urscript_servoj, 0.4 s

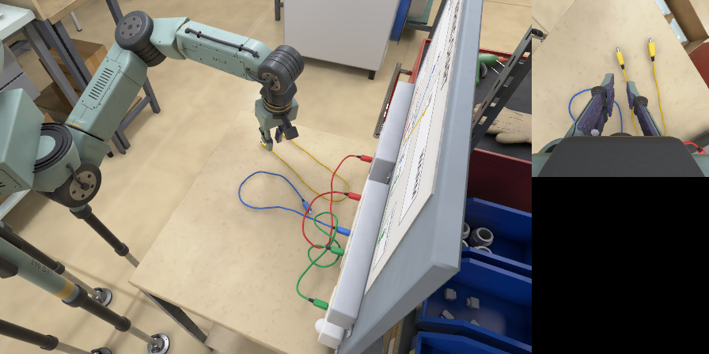R joints -49 115 84 97 -110 -103 -149, 713 19 84, -3 20 -98, 98 18 0, 20. Torso joints 618. Base. Camera 569 -545 716, 12 58 -81, 96 -26 -4
servoj([-0.8587, 2.0127, 1.4663, 1.6888, -1.9150, -1.7904, -2.5972])
rq_move(212)
set_torso([0.618])
set_base([0.000, 0.000, 0.0000])

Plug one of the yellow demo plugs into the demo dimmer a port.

servoj([-0.9154, 1.9977, 1.5191, 1.6740, -1.9313, -1.7695, -2.8041])
